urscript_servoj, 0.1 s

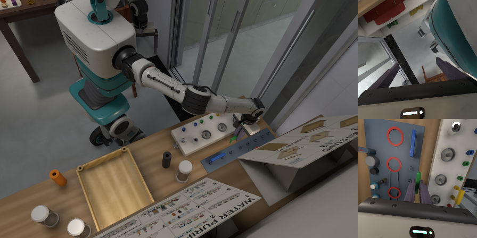R joints -4 106 -29 75 -64 64 -9, 313 -673 99, 0 -1 -100, 26 96 -1, 13. L joints 145 -2 -112 118 -41 53 -31, 241 -39 228, 0 0 -100, -84 54 -1, 128. Torso joints 382. Base. Camera -360 -816 1164, 42 32 -85, 72 -69 9
servoj([-0.0755, 1.8536, -0.5052, 1.3135, -1.1113, 1.1139, -0.1622]) # right
rq_move(230) # right
servoj([2.5297, -0.0393, -1.9528, 2.0637, -0.7167, 0.9227, -0.5348]) # left
rq_move(0) # left
set_torso([0.382])
set_base([0.000, 0.000, 0.0000])

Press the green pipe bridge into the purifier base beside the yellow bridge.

servoj([-0.0277, 1.9550, -0.5242, 1.4636, -1.0781, 1.1143, -0.0584]) # right
rq_move(255) # right
servoj([2.5299, -0.0384, -1.9528, 2.0646, -0.7170, 0.9217, -0.5345]) # left
set_base([0.000, 0.000, -0.0001])
